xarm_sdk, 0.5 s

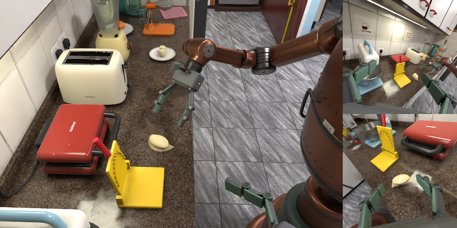R 633 -132 100, 44 58 -69, 80 -61 0, 104. L 556 366 350, 71 -66 -24, -68 -73 -1, 138. Camera 594 617 798, 3 -74 -68, -100 -3 0
right.set_servo_cartesian([633.1, -132.5, 100.0, -180.0, -46.5, 52.7])
right.set_gripper_position(641)
left.set_servo_cartesian([556.3, 365.9, 350.4, -178.8, -75.9, -44.4])
left.set_gripper_position(850)

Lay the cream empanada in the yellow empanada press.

right.set_servo_cartesian([651.1, -106.7, 62.8, -179.9, -46.5, 53.7])
left.set_servo_cartesian([556.5, 365.8, 350.4, -178.8, -75.9, -44.4])
